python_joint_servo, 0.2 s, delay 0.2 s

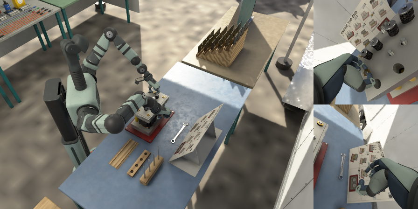R joints 143 43 52 117 57 0 -24, 501 -195 282, -1 1 -100, 99 10 -1, 15, tips 14 20 91, 15 58 92, 6 37 62, -9 33 55. L joints 143 19 23 116 7 -1 -39, 500 102 198, -1 0 -100, -79 61 1, 7, tips 16 -25 91, 15 -51 91, 5 -38 53, -8 -35 48. Torso joints 722. Base. Camera 285 -1114 1428, 12 66 -74, 98 -20 -1
right.servo_j([2.500, 0.743, 0.904, 2.047, 0.998, -0.008, -0.423])
right.gripper.move(0.015)
right.move_thumb(0.014, 0.020, 0.091)
right.move_index(0.015, 0.058, 0.092)
right.move_middle(0.006, 0.037, 0.062)
right.move_ring(-0.009, 0.033, 0.055)
left.servo_j([2.492, 0.330, 0.398, 2.018, 0.122, -0.025, -0.683])
left.gripper.move(0.007)
left.move_thumb(0.016, -0.025, 0.091)
left.move_index(0.015, -0.051, 0.091)
left.move_middle(0.005, -0.038, 0.053)
left.move_ring(-0.008, -0.035, 0.048)
torso.move(0.722)
base.move(0.000, 0.000, 0.000)

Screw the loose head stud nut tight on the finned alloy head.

right.servo_j([2.499, 0.741, 0.904, 2.046, 0.998, -0.008, -0.422])
right.gripper.move(0.014)
right.move_thumb(0.015, 0.020, 0.091)
right.move_ring(-0.009, 0.034, 0.054)
left.servo_j([2.446, 0.377, 0.358, 1.914, -0.021, -0.232, -0.995])
left.gripper.move(0.008)
left.move_thumb(0.017, -0.023, 0.091)
left.move_index(0.015, -0.052, 0.091)
left.move_middle(0.005, -0.037, 0.053)
